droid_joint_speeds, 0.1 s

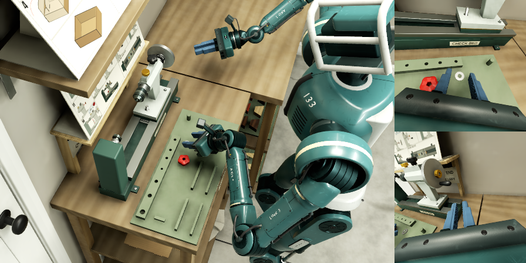R joints -15 92 -22 122 -58 -25 -44, 470 -341 164, 92 29 -26, 30 -96 0, 12. L joints 30 23 -68 115 0 -69 -131, 435 -23 55, 68 -35 -65, -47 -88 -2, 40. Torso joints 452. Base. Camera 305 867 1324, 7 -59 -80, -98 -17 4

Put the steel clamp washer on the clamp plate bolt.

[0.00, 0.00, 0.00, 0.00, 0.00, 0.00, 0.00, 0.89, -0.02, -0.03, -0.01, -0.13, -0.03, 0.13, 0.03, 0.63, 0.000, 0.000, 0.000, 0.00]
